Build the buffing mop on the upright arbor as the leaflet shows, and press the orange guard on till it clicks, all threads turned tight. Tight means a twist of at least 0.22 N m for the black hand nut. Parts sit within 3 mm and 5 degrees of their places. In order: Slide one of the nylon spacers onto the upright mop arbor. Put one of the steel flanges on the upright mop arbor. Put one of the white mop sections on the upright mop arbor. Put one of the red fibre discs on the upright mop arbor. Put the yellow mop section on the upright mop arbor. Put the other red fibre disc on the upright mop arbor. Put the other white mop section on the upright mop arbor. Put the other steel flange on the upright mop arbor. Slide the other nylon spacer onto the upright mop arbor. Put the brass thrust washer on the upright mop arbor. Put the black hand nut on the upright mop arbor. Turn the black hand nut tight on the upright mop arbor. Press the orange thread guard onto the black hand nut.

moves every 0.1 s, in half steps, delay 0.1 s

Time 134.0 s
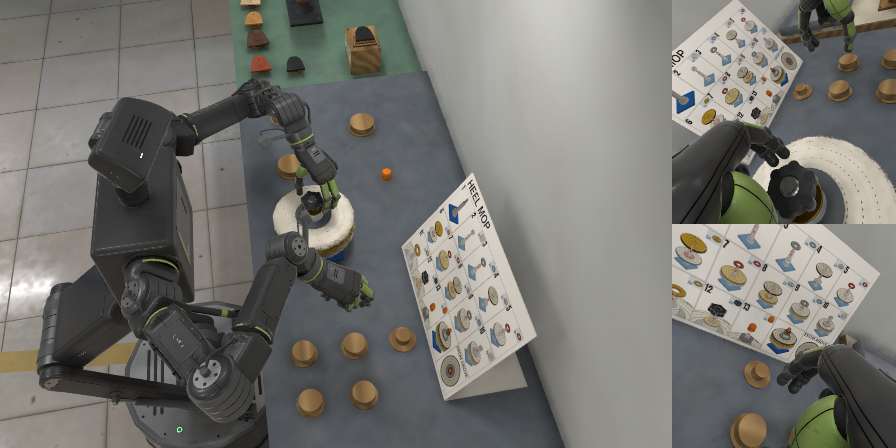C553 R499802426502600502599498488062t515508624i524585625m506585625r490541566l479539559e447751355 L481798492489598483422502562070t515496624i523411626m506411626r490460565l479461559e443793575

L498500495517500488500e512474490
L498500495517500488500
L502498492513500491500
L508500488509500496500
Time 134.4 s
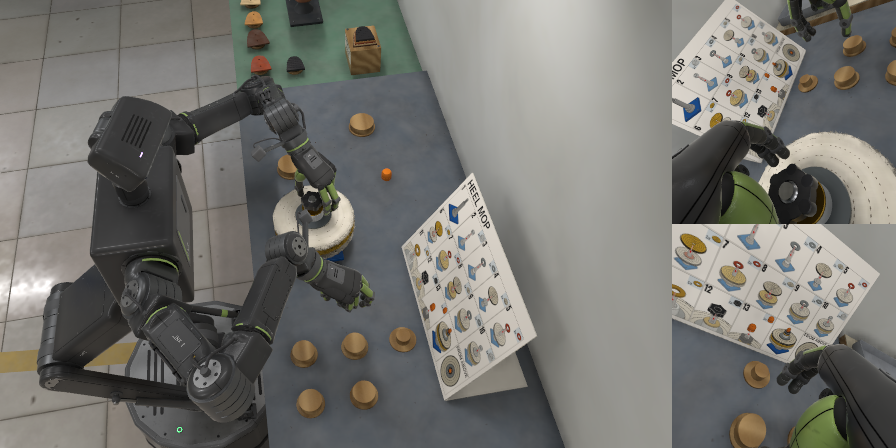C553 R499801426502600502599498488062t515508624i524585625m506585625r490541566l479539559e447751355 L482799490498600496422501563070t515496624i523410626m506411626r490460566l479461559e446788573

L510498489
hold
L500498500
Lt500496501
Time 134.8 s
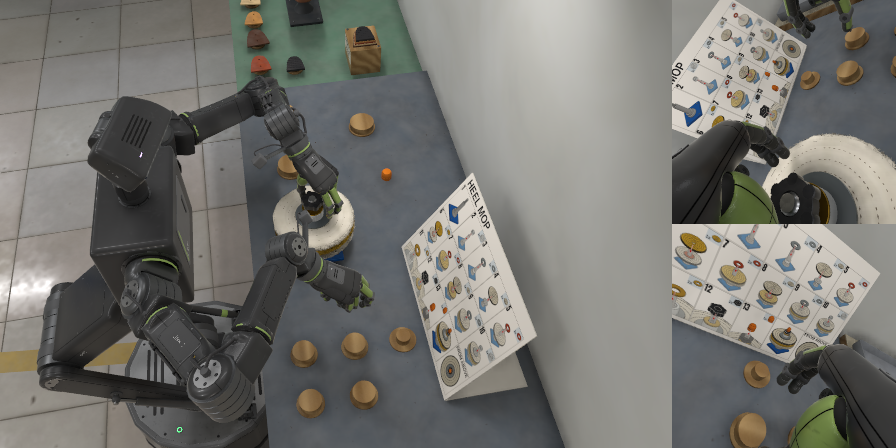C553 R499802425502600502599498488062t515508624i524585625m506585625r490541566l479539559e447751355 L484799489500600500422500563073t515499624i523410626m506411626r490460566l479461559e448787570

hold
L505498503500498500500t500495501
L513500509500496500500
L523500512501492498500t500493501
L535500511501490498500t499492500
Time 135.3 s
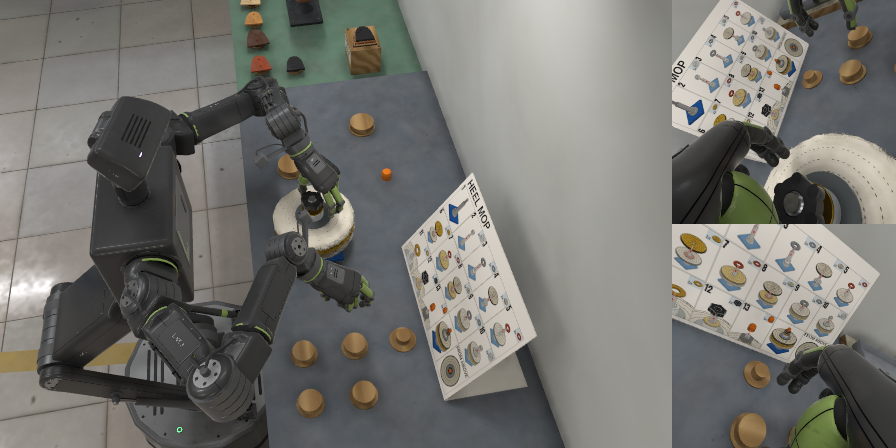C553 R499802426502600502599498488062t515508624i524585625m506585625r490541566l479539559e447751355 L485799489499600500421500562074t516500624i523410626m506411626r490460566l479461559e448787570

L541498498498488499500t499490500
L542498479498486499500t500489500
L530498463500484500500t503489501
L505498453500484500500t507491501
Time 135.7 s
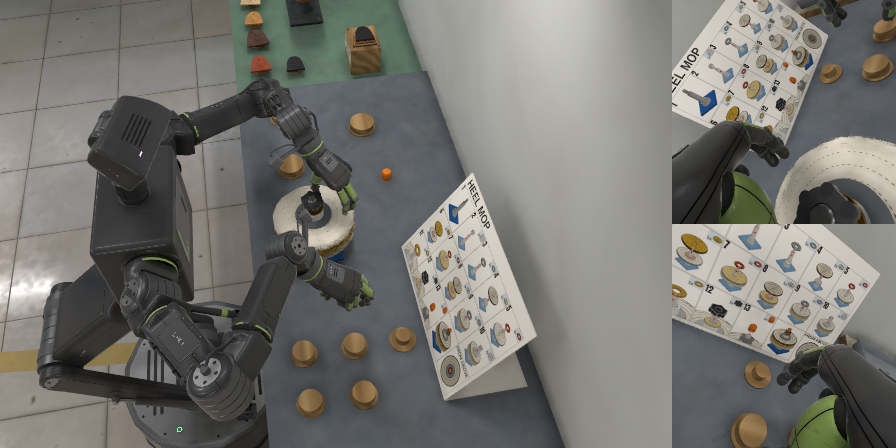C553 R499802426502600501599498488062t515508624i524585625m506585625r490541566l479539559e447751355 L493799490500600500416500554072t509498624i523410626m506411626r490460566l479461559e450786567

L481498457501484498500t509495501
L459500470501484498500t511502501
L449500495500484500500t511508501
L449502521500484500500t507515501
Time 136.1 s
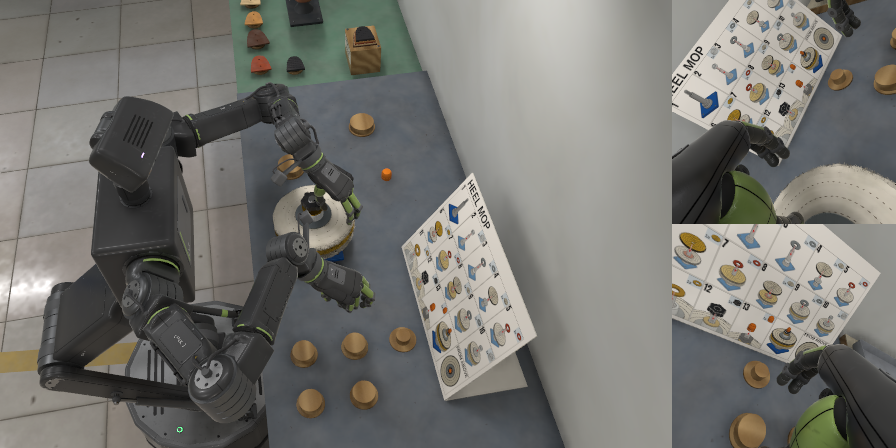C553 R499802425502600502599498488062t515508624i524585625m506585625r490541566l479539559e447751354 L492799481500600500410500544054t513480624i523410626m506411626r490460566l479461559e454784560

L466502546500484500500t501518500
L487502556498484499500t496516499
L512502555500484500500t494512499
L533502546500484500500t489505499
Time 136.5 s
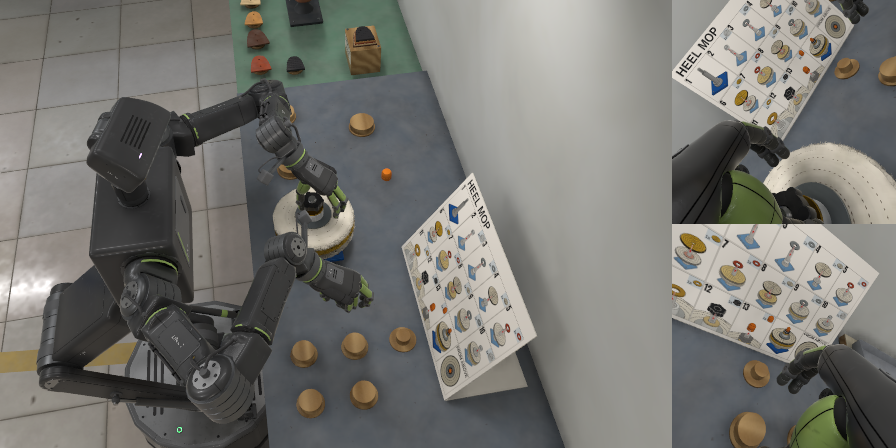C553 R499801425503600502599498488062t515508624i524585625m506585625r490541566l479539559e447751355 L485799488500600500406500533072t527498624i523410626m506411626r490460566l479461559e451784566

L546500525500484500500t491498500
L551500501501484498500t490493500
L541498476501484498500t496490500
L522498460500484500500t502490501
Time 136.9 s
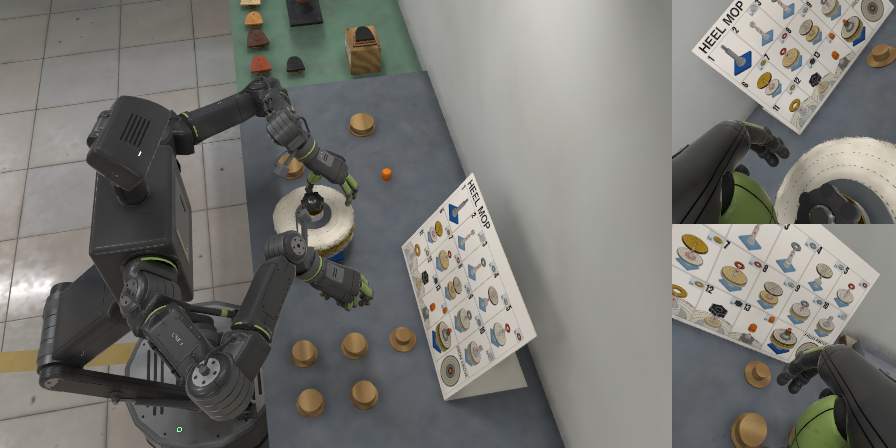C553 R499801426503600501599498488062t515508624i524585625m506585625r490541566l479539559e447751355 L493800494500600500402500522079t510505623i523410626m506411626r490460566l479461559e450785567

L496498453500484500500t508492501
L470498458498484499500t513496502e518478469
L451500473501484498500t515504502e506468492
L442504500501484498500t514515502e495466506
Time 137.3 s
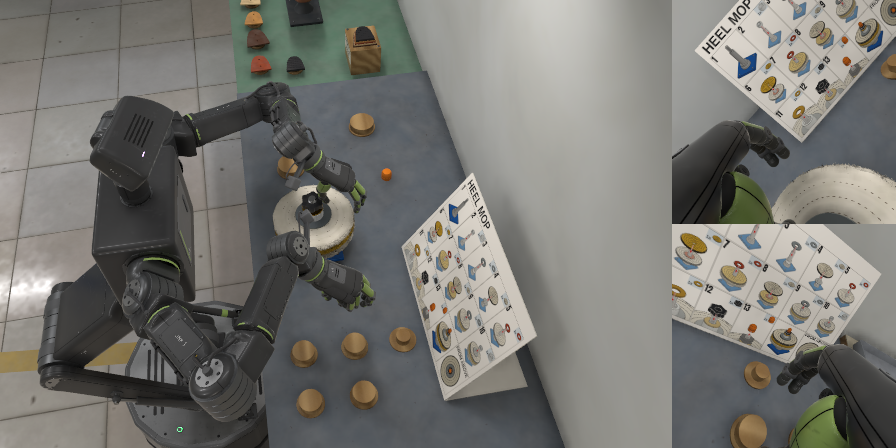C553 R500802426502600502599498488062t515508624i524585625m506585625r490541566l479539559e447751355 L496799487500600499401500511055t505480622i523410626m506411626r490460566l479461559e455781559

L448506528500482500500t509524501e483472529
L464506554500482500500t499524500e472472542
L494502562500484500500t495517499e469470545
L519502556500486500500t491509499e473480536
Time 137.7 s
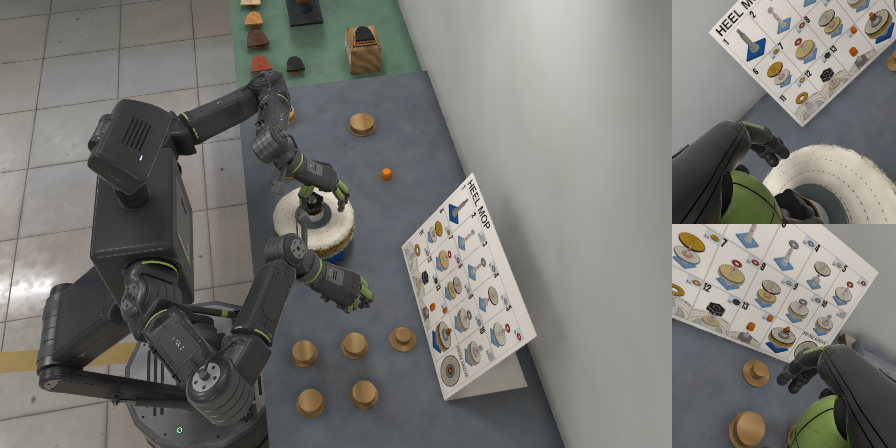C553 R499801425503600502599498488062t515508624i524585625m506585625r490541566l479539559e447751355 L486800489501600500400501499072t527497624i523410626m506411626r490460566l479461559e452774564

L537500539500486500500t490501500
L548500515500484500500t492494501
L545498491500484500500t496490501
L534498468500484500500t503488501e526484457
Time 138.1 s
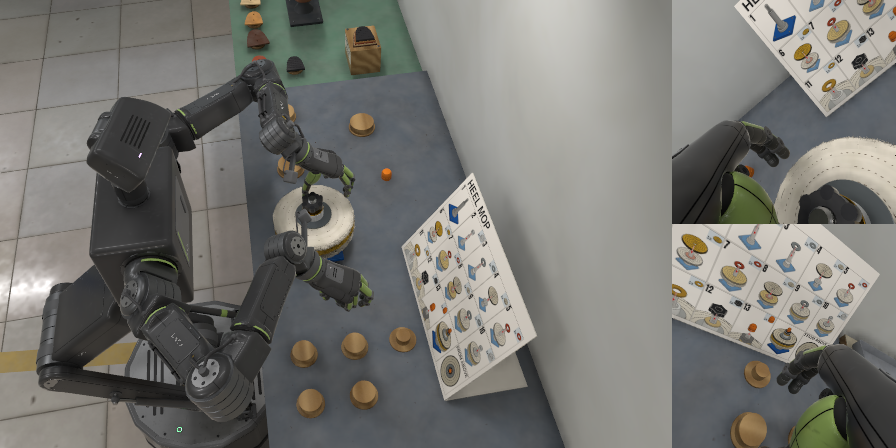C553 R499801426503600502599498488062t515508624i524585625m506585625r490541566l479539559e447751355 L492800498500600500401500488083t510509623i523410626m506411626r490460566l479461559e449772568

L512498454500482500500t509490501e524466452
L485500450498482499500t515494501e518462460
L461500462499484497500t516503501e509460469
L444502483501484498500t514513501e498460486
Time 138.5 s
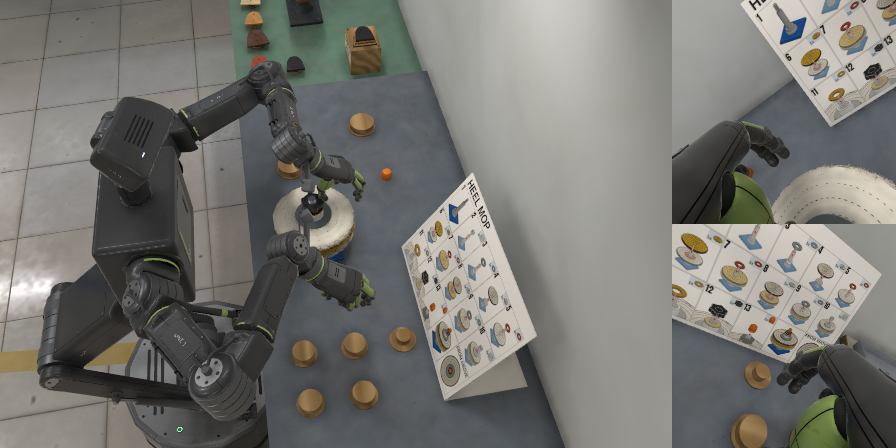C553 R500802426502600501599498488062t515508624i524585625m506585625r490541566l479539559e447751355 L496800492500600499403500477057t507482623i523410626m506411626r490460566l479461559e454766560

L443506512502484501500t506519501e487462504
L453504539502484501500t498519500e476464521
L477502555500484500500t496513500e470470534
L502502559500484500500t494506500e471482535
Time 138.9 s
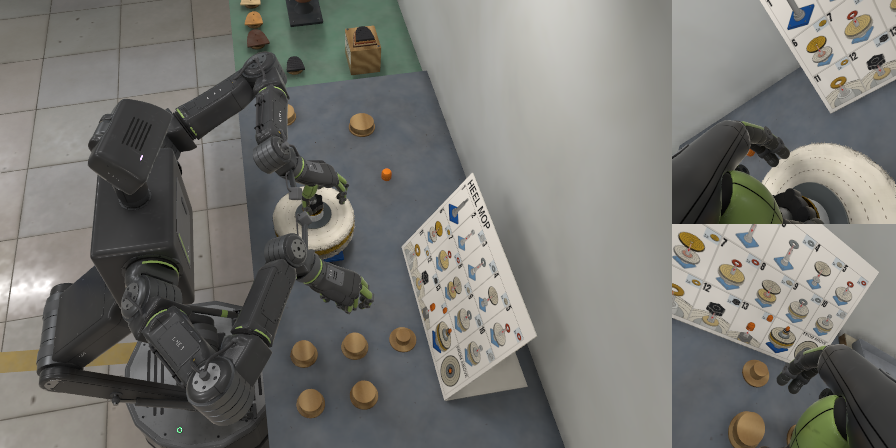C553 R499802425503600502599498488062t515508624i524585625m506585625r490541566l479539559e447751354 L486801491500600500406500465072t528498624i523410626m506411626r490460566l479461559e451758560

L522500549500484500500t492499501e484494519
L543500535500484500500t492492501
L553500511500482500500t492486501e510496485
L548500484500482500500t501484501e518478460
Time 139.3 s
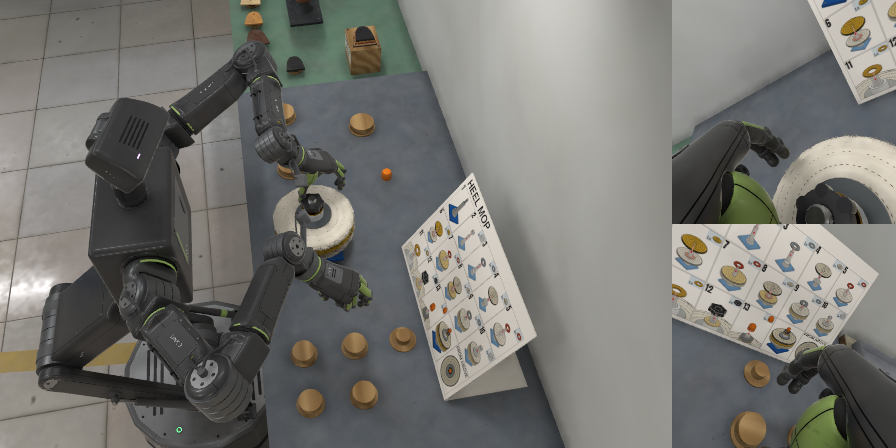C553 R498801426503600502599497488062t515508624i524585625m506585625r490541566l479539559e447751355 L488801501500600500411500455084t512510623i523410626m506411626r490460566l479461559e447756565

L526500462501482498500t505488501e521470445
L501498449499482497500t513493502e519472445
L474500453500482500500t514502502e511468452
L452500471500484500500t511511501e498462463
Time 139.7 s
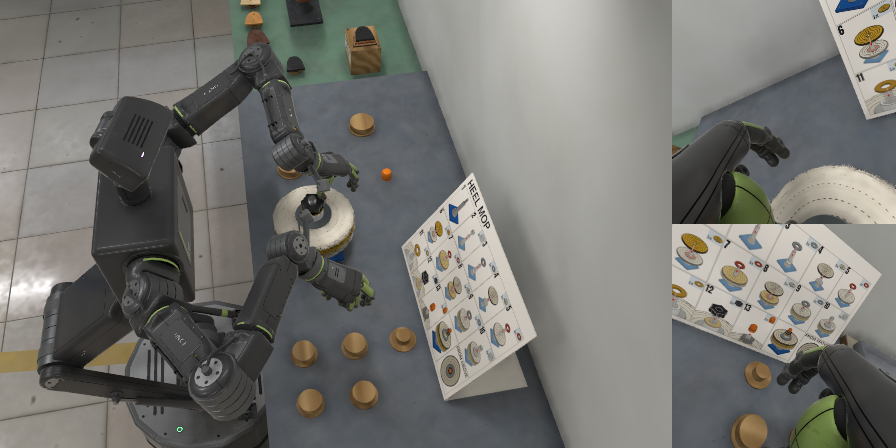C553 R500802426502600501599498488062t515508624i524585625m506585625r490541566l479539559e447751355 L495801497500600500417500445057t508482623i523410626m506411626r490460566l479461559e451751556

L444502496500484500500t504515500e487460487
L445502524500484500500t497516500e477462506
L459502546502484501500t494513500e470466519
L481500560502484501500t489505500e470478528
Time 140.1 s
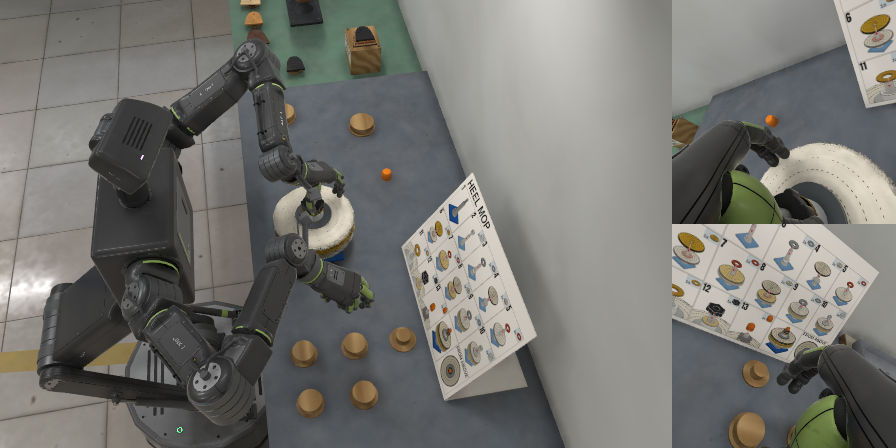C553 R499802425502600502599498488062t515508624i524585625m506585625r490541566l479539559e447751354 L486801493501600499424500435071t528496624i523410626m506411626r490460566l479461559e448742552

L502500555500486500500t488497500e479492528
L519500543500490500500t490490501
L512500530502492501500t492486501
L487498516t497484501
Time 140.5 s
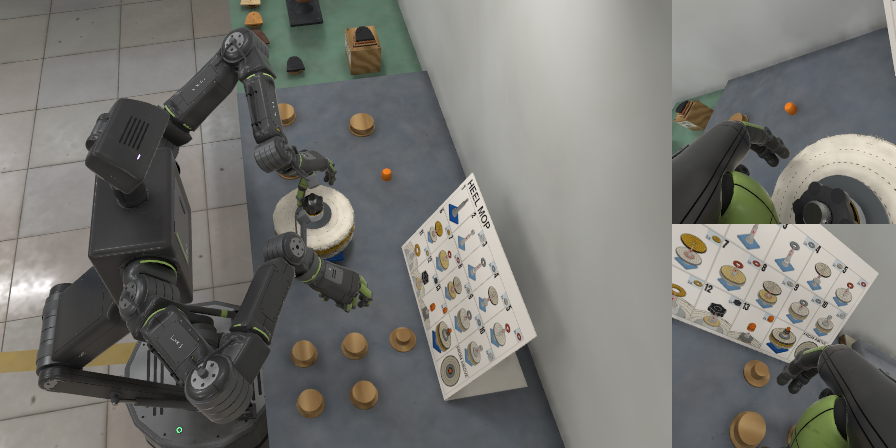C553 R498801425503600502599498488062t515508624i524585625m506585625r490541566l479539559e447751355 L483801502500600500430500429084t515509623i523410626m506411626r490460566l479461559e444740557

L474498494t497481501
L474498458t500485500e505472455
L486498439t502497500e508464435
L501496445t503503501e513478444
